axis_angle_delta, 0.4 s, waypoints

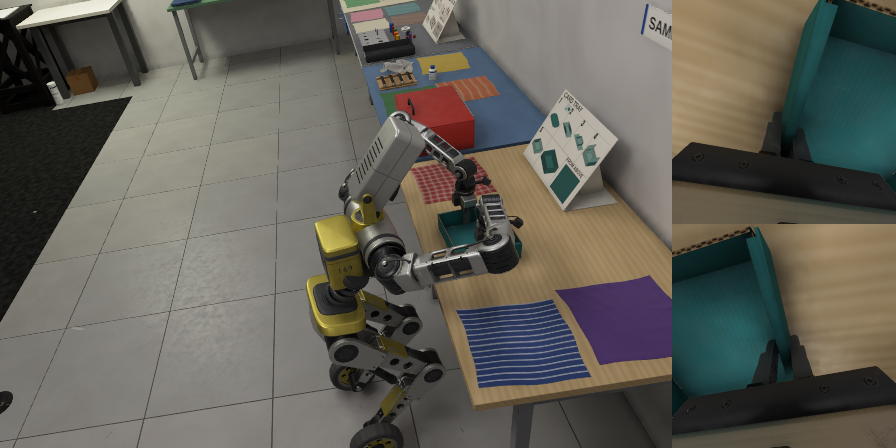R 396 -99 833, 1 3 -100, -10 -99 -3, 17. L 417 126 819, 1 0 -100, -9 -100 0, 9. Base. Camera -216 -1299 2006, 9 80 -59, 96 -23 -15

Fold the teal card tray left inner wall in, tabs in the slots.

right position: 0.0 -0.4 0.0; rotation: -0.17 0.98 -0.03 0.2; gripper: 0.9
left position: -0.1 -0.1 -0.3; rotation: -0.37 0.90 -0.25 0.3; gripper: 0.0
base: 0.0 0.0 0.0
